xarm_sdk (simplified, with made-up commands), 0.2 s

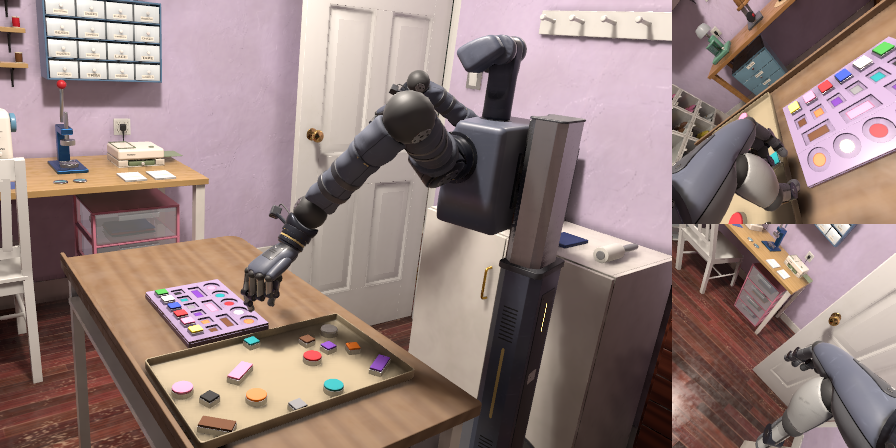R 540 -184 313, 0 0 -100, 100 0 0, 96, tips 15 -12 123, 21 106 124, 4 106 125, -13 107 122, -28 104 102. L 198 636 69, 0 1 -100, -11 -99 -1, 20, tips 15 -22 124, 15 -72 125, 6 -43 74, -10 -41 66, -21 -39 60. Camera -648 1389 616, 63 -72 -30, -74 -67 8
right.set_servo_cartesian([540.3, -184.1, 313.0, -180.0, 0.0, 90.0])
right.set_gripper_position(850)
right.move_thumb(14.9, -12.0, 123.1)
right.move_index(21.1, 105.6, 124.2)
right.move_middle(3.9, 106.3, 125.3)
right.move_ring(-12.6, 106.7, 121.6)
right.move_little(-28.2, 104.3, 102.2)
left.set_servo_cartesian([198.0, 635.6, 68.6, -179.7, -0.1, -6.5])
left.set_gripper_position(178)
left.move_thumb(14.7, -22.4, 124.0)
left.move_index(15.1, -71.5, 125.3)
left.move_middle(6.1, -43.4, 74.0)
left.move_ring(-9.8, -40.5, 65.8)
left.move_little(-21.1, -38.7, 59.8)

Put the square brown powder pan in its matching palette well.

right.set_servo_cartesian([540.5, -184.0, 312.9, -180.0, 0.0, 89.9])
left.set_servo_cartesian([147.7, 618.4, 64.3, -180.0, 0.1, -5.0])
left.move_thumb(14.9, -22.8, 124.0)
left.move_index(15.0, -71.1, 125.2)
left.move_middle(6.0, -43.6, 74.4)
left.move_ring(-9.8, -40.5, 65.7)
left.move_little(-20.7, -38.6, 59.8)
